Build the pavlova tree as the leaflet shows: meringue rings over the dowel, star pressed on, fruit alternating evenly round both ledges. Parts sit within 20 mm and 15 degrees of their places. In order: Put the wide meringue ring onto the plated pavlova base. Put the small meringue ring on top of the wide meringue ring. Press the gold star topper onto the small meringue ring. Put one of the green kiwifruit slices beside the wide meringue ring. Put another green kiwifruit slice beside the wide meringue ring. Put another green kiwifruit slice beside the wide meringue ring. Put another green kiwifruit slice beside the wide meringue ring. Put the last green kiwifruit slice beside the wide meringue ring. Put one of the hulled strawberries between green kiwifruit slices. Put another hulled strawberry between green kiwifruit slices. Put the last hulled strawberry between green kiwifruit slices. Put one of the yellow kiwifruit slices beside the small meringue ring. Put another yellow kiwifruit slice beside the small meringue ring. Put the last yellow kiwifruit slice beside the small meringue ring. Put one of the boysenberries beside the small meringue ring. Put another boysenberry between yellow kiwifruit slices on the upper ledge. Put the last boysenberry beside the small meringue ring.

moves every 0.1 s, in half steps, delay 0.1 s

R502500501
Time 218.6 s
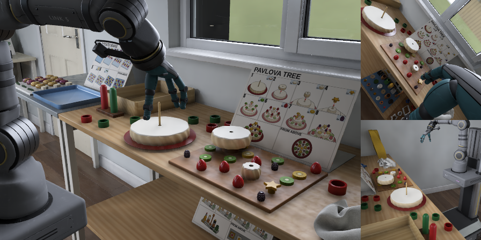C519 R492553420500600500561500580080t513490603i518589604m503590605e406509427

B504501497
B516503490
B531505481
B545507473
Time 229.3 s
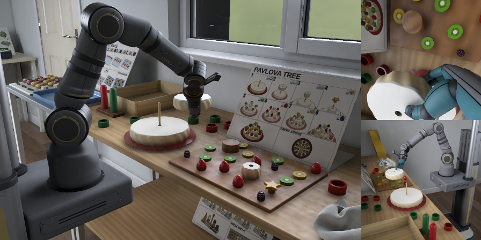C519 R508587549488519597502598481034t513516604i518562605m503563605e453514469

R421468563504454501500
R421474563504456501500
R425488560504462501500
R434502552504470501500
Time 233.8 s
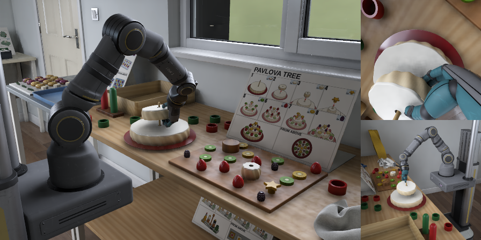C519 R483602566447524582513597480037t513514604i518564605m503564605e464521479

R503516497488500491500i500502500
R503510497486500493500
R504506495484500492500i500501500
R505504493485500490500
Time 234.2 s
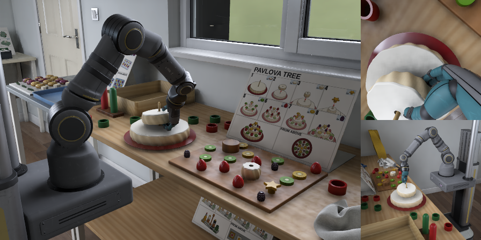C519 R483605566449532580517595473042t513512604i518566605m503567605e463521481

R505502491486500491500
R505500493490500492500i500499500
hold
hold
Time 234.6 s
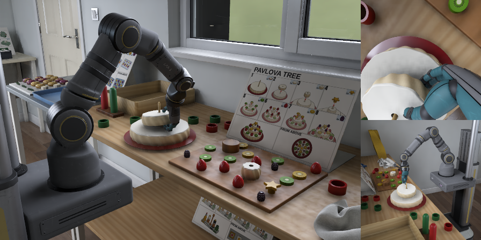C519 R484606565450540577522591466042t513512604i518567605m503567605e461521482

hold
R504500495
R508500490
R509498486
R510498485i500499500m500499500
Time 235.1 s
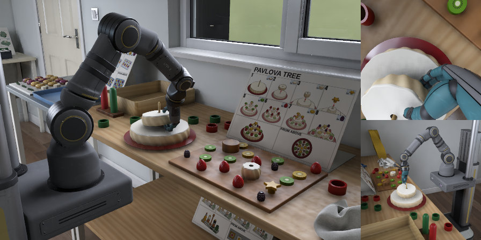C519 R484606564451541577522591466042t513512604i518566605m503567605e461520482

R510498485
R510500485
R511498483
R511498481
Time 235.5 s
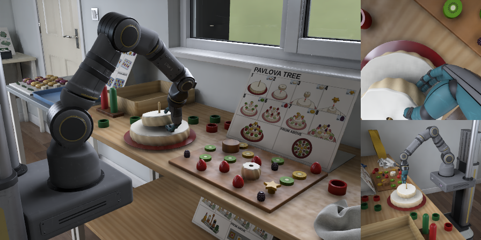C519 R486606562451541577522591466042t513512604i518566605m503566605e461520481

R515494478
R518492475i500501500m500501500
R514492480
hold
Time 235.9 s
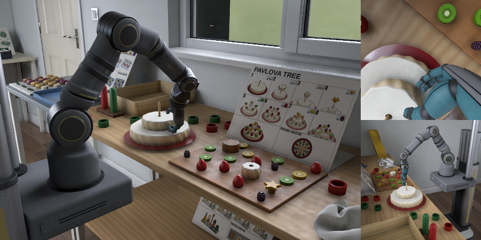C519 R488605558451541577522591466042t513512604i518566605m503566605e461519479

Ri500501500
hold
hold
R505474493500502500500
R513450483496502499500t500497500i500503500m500503500
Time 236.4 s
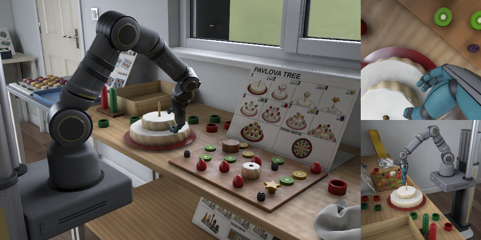C519 R489605557451541577522591466043t513512604i518567605m503567605e460519479

R534446459488508493500t500492500i500508500m500508500
R554462435477512487500t500487500i500513500m500513500
R568486419468516482500
R575500413465518480500
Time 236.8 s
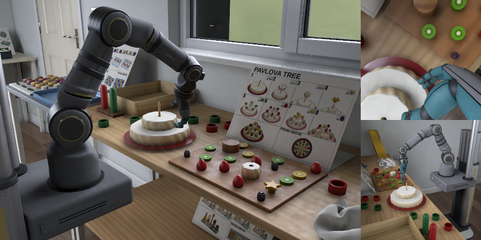C519 R496597549457549575525587457061t513503605i518577605m503577605e456516476

R574508416462518482500
R570512419462520482500
R566514424459520483500
R563514427459520483500
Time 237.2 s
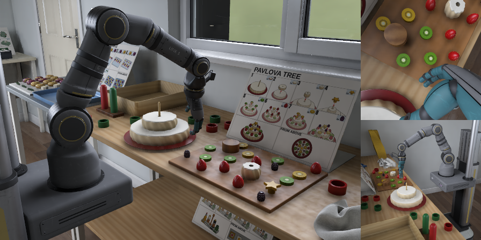C519 R508599534471569566527573437069t513498604i518580605m503580605e455515476

R562514429459520485500
R562514431459520485500
R564516432458520487500
R564514432457518488500
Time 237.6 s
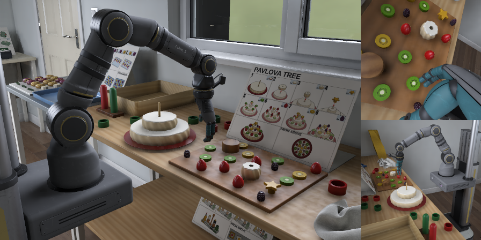C519 R519602522485585551525553419069t513498604i518580605m503580605e457517478

R564516432457518490500
R565516428459518491500e540534523
R568518425459520491500e545540523
R572518422459520491500
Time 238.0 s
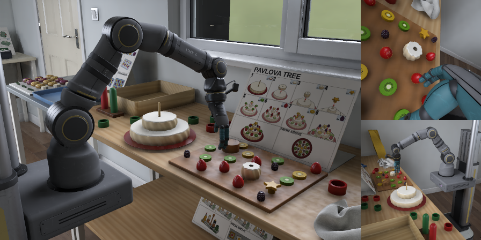C519 R531605509494595529517530406069t513498604i518580605m503580605e462522483

R573518423460518494500
R571518424463516495500
R561516433472512496500
R547512447480508497500
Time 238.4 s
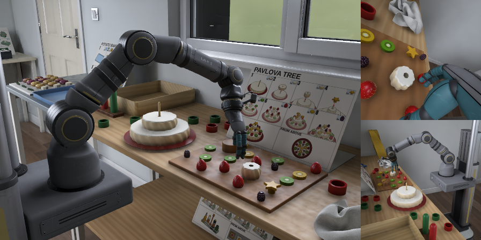C519 R543608495499600507507507401069t513498604i518580605m503580605e471530487

R529508468488504498500
hold
hold
R500500500500500500500
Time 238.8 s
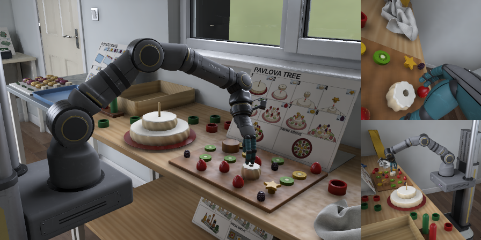C519 R548610489500600500505500400069t513498604i518580605m503580605e475536488

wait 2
R508512495
R517526489
R521540489
R517548489
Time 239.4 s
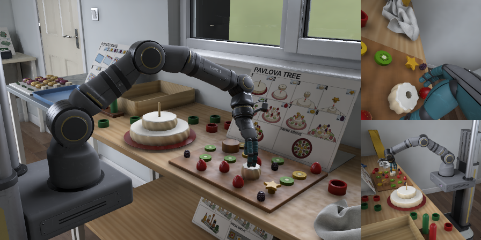C519 R550612488500600500505500400069t513498604i518580605m503580605e477537488

R511544493
R506538496
hold
R500510500
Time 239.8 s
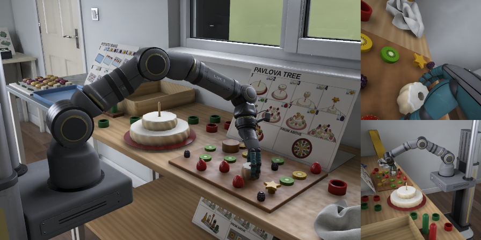C519 R551620487500600500505500400069t513498604i518580605m503580605e479542488

hold
Rt500503500i500496500m500497500
R500500500t500509500i500491500m500491500
Rt500513500i500487500m500488500
Rt500512500i500489500m500488500
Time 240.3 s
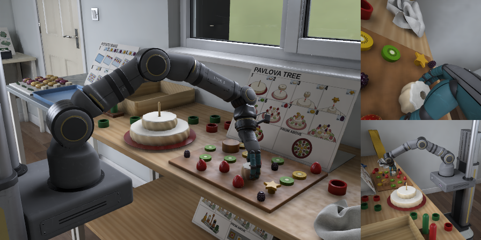C519 R551620487500600500505500400063t513501604i518576605m503577605e480542489

Rt500504500i500497500m500499500
Rt500507500i500497500m501500500
Rt500508500
Rt500509500i499495500m500497500
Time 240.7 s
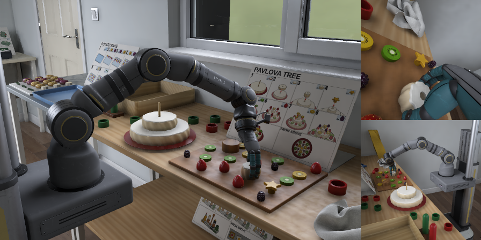C519 R551620487500600500505500400051t513507605i518570605m504572605e480542489

Ri499494500
hold
Rm500496499
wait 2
R496478505
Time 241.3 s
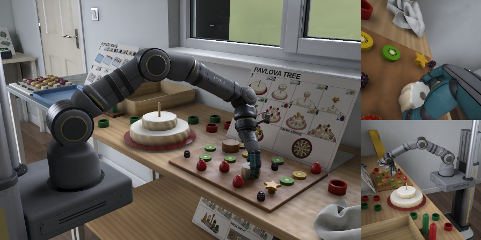C519 R551620487500600500505500400049t513508605i518569605m503571605e480542489

R488456515500496500500
R466440539500488500500
R446438565500480500500
R428442586500474500500e441440510
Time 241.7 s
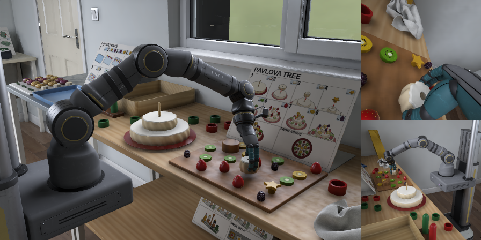C519 R549615490500600500507500400049t513508605i518569605m503570605e477539489

R419448598500470500500
R416454601499468502500
R415458603499466502500
R415460603499464502500
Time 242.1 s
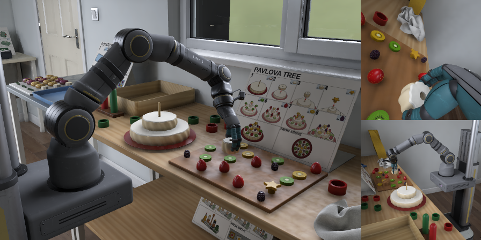C519 R536606506501600500524500403049t513508605i518569605m503570605e466529491

R415462603500462500500
R415462603500460500500
R415462603501460503500
R415460603501460503500
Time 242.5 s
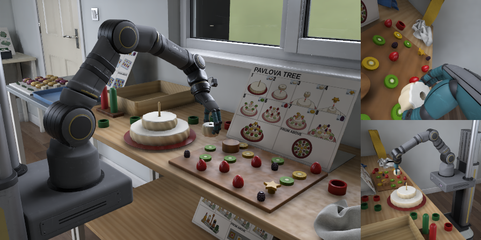C519 R522599523501600500545499411049t513508605i518569605m503570605e457523493

R415460603500460500500
R413460602500460500500
R415462603500460500500
R415462603500462500500
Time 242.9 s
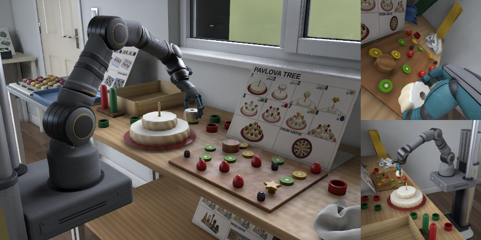C519 R507592541500600500565500424049t513508605i518569605m503570605e450521495

R415462603500464500500
R416464601501466503500e484516532
R420468596501468503500e487522536
R429476587502474501500
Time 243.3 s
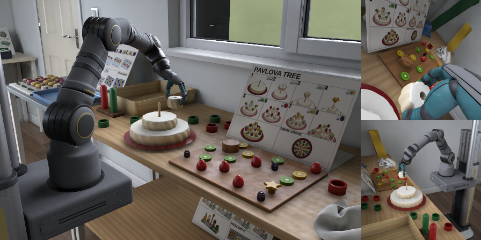C519 R492586559500600500580500440049t513508605i518569605m503570605e445523500

R438486575500480500500
R452500559500486500500
R465510543500490500500
R481510523
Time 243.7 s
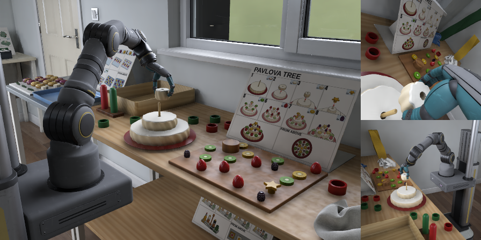C519 R480583573500600499587500451049t513508605i518569605m503570605e443528507

R492506510502496501500
hold
hold
hold
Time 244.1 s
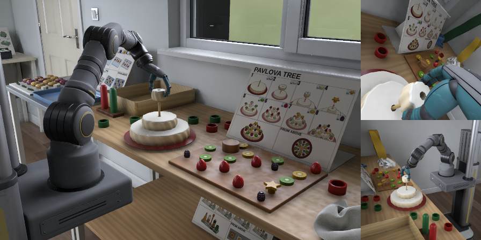C519 R478584576500600500589500454049t513508605i518569605m503570605e442530508

hold
Rt501509499i500495499m500498500
R503498497
hold
hold
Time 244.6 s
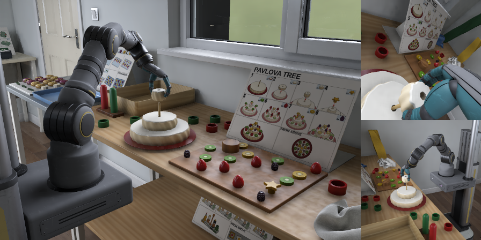C519 R478584576500600500589500454049t513508605i518569605m503571605e442530508

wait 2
R501500498
R498502499
R498506499
R500510500
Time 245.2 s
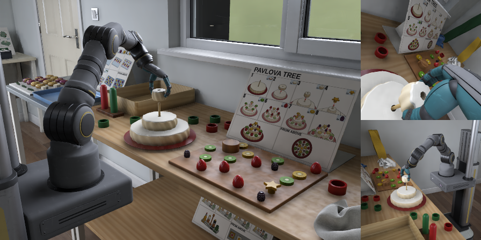C519 R478585576500600500589500454049t513508604i518570605m503571605e442529508

R501512498
R503512499t499508500
R501512498
R503512499
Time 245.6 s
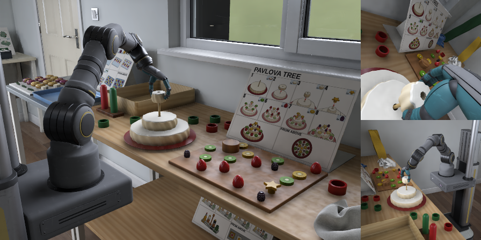C519 R478587576500600500589500454049t513508604i518570605m503571605e442530508

R501512498
R503512499
R501512498
R503512499
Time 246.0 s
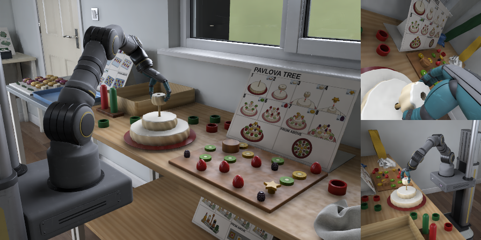C519 R478589576500600500589500454049t512508605i518569605m503571605e442530509

R501508498
hold
hold
hold
R503518499
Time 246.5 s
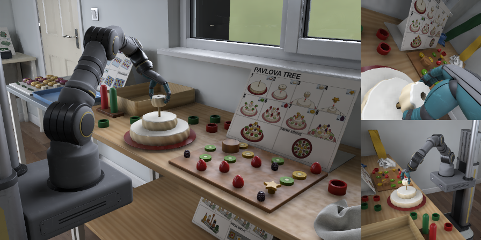C519 R478590576500600500589500454049t512508605i518569605m503571605e442530509

R503536499
R503548499
R501546498t501509499i500495500
R501538498
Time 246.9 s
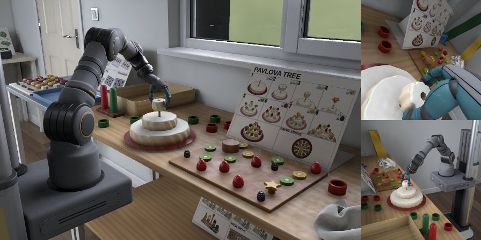C519 R478595576500600500589500454049t512508605i518569605m503571605e443531510

R501530498t501506500i500496500
Rt500502500i500498500m500499500
Rt499499500i499500500m500501500
Rt499499500i500501500
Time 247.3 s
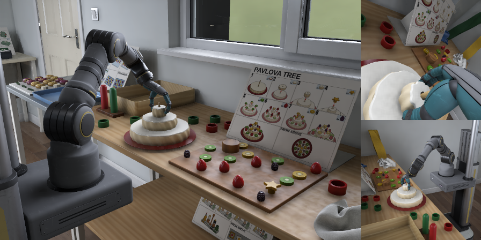C519 R478601576500600500589500454050t513508604i518570605m503571605e443532511

Rt500498500i500502500m500502500
Rt500498500i500503500m500503500
Rt500494500i500507500m500506500
Rt500496500i500506500m500504500
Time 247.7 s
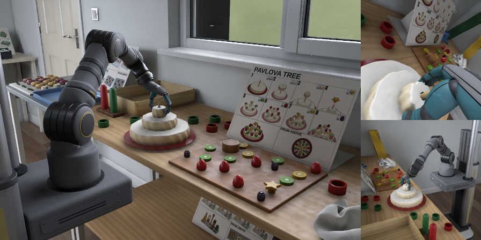C519 R478601576500600500589500454054t512505604i518572605m503573605e443532511

hold
Rt501499500i500501500
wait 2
R503472499
R503442497
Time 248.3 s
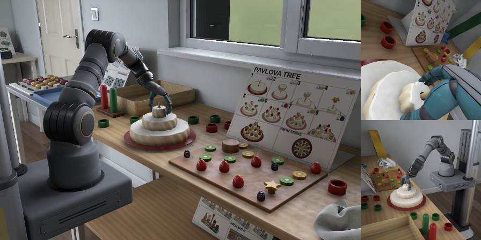C519 R478601576500600500589500454064t513501604i518578605m503577605e443532511

R508410490500504500500
R517398477500510500500t500503500i500496500m500497500
R539422446500514500500t500505500i500494500m500495500
R562460414500518500500t500505500i500494500
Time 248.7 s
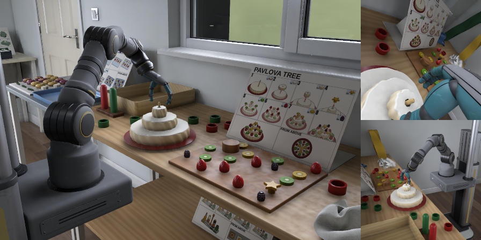C519 R479589575500600500588500452063t513501604i518577605m503577605e442529508

R578496392500520500500t500505500i500494500m500495500
R583514386498520499500t500505500m500496500
R583522386498522499500t500502500i500498500m500499500
R582526388498522499500t500509500i500494500m500497500
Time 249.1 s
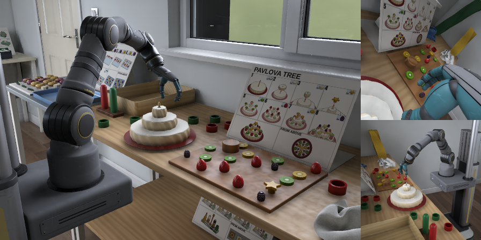C519 R490585559500600501582500443050t513507605i518570605m503571605e444522498

R582528388500524500500t500502500i500498500m500499500e520480456
R582530388499526502500t500510499i500494499m500496499
R583530386499526502500t500498500i500503500m500499500
R580530387500526500500m500501500
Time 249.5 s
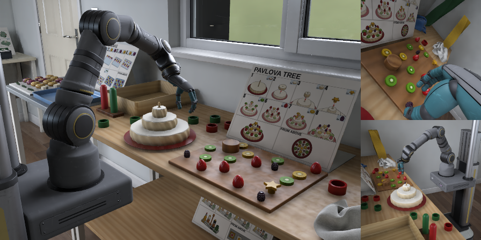C519 R504590540500600500573500432041t513513604i518565605m503568605e447518490

R581528385500526500500m500501500
R580528387500526500500m500501500
R582528388500526500500
R582530388498526499500
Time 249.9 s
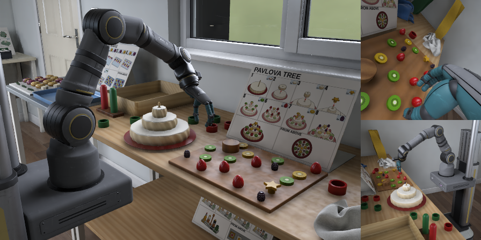C519 R518595520500600500562501421045t513511605i518569605m503568605e451517486

R582530388498526499500
R582528388500526500500
R582528388501524498500
R582528388501522498500
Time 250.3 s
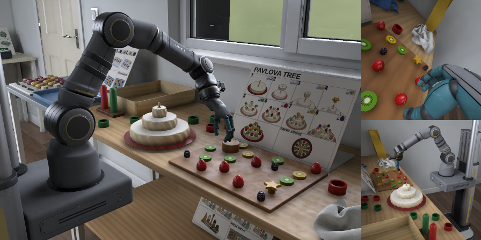C519 R532600501499600500549500413045t513511605i518569605m503569605e458519484

R580530387499522497500
R580530387500520500500
R576528394500518500500e560540477
R570524402500514500500e557540474
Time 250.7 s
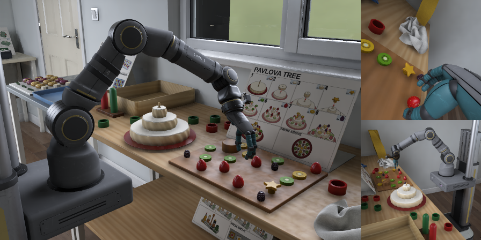C519 R546605482500600500537500407045t513511605i518569605m503569605e467524482

R558520419499512497500e547536477
R544516438499508497500
R527510463
hold
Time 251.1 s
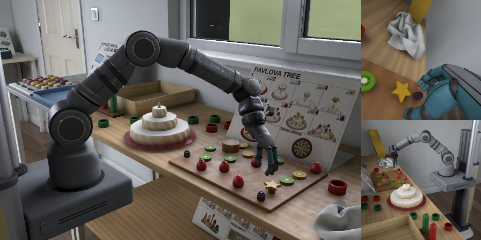C519 R557609467500600500529500404045t513511605i518569605m503569605e475531478

hold
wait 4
R499500502
hold
hold
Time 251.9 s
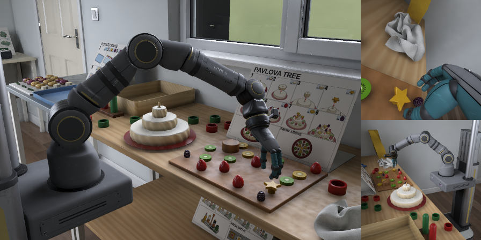C519 R558610465500600500529500404045t513511605i518569605m503569605e477532478

hold
R507512498
R513528494
R518542492
R518546492
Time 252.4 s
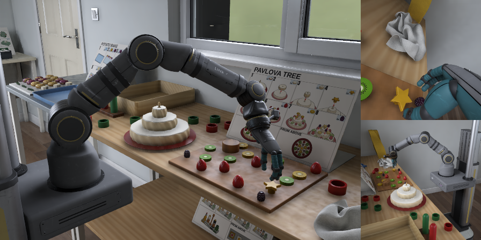C519 R559612465500600500529500404045t513511605i518569605m503569605e478533478

R515542495
R510534497
R503522499
hold
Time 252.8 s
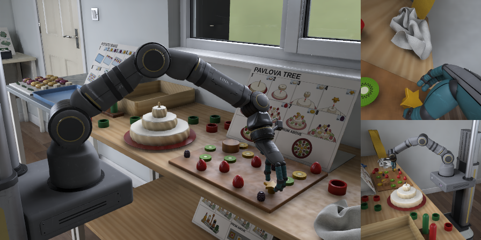C519 R562619464500600500529500404045t513511605i518569605m503569605e481538478

R500502500
Rt500503500i500497500m500497500
Rt500505500i500495500m500495500
Rt500505500i500495500
